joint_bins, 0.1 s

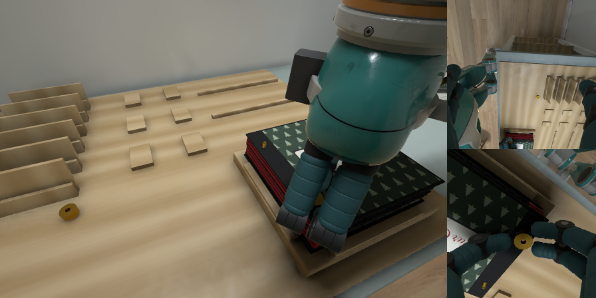R joints 69 60 -74 141 71 -85 -32, 264 -155 67, 0 1 -100, -60 80 0, 19, tips 0 -19 130, 12 17 131, -12 17 130. L joints 111 106 -73 126 -59 102 47, 289 343 354, 1 0 -100, 100 0 1, 126, tips 0 75 145, 12 -74 147, -12 -74 147. Torso joints 482. Base. Head -22 42. Camera 186 -31 243, 69 -28 -67, -37 -93 0

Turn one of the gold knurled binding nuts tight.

132 129 124 128 129 131 86 39 128 128 128 128 128 128 128 128 128 128 128 128 128 128 128 128 255 128 128 128 128 128 128 128 128 128 128 128 128 128 128 128
